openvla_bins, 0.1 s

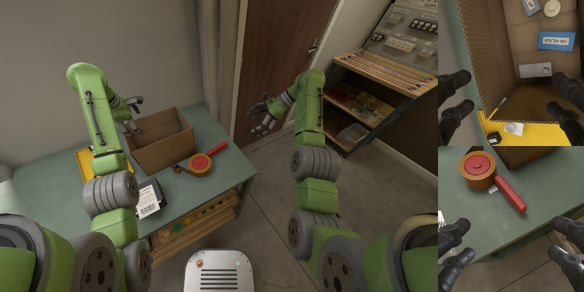R 152 -97 704, -64 49 59, -5 -79 61, 85, tips 19 -50 147, 18 50 146, -18 50 146, -18 -50 146. L -349 -96 663, 0 32 95, 30 90 -30, 84, tips 19 50 146, 18 -50 146, -18 -50 147, -18 50 147. Base. Head 0 52. Camera 1558, 0 -61 -79

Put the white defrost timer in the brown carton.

128 128 128 128 128 128 172 128 128 128 128 128 128 128 128 128 128 128 128 117 130 128 123 139 158 172 128 128 128 128 128 128 128 128 128 128 128 128 128 128 128 128 128
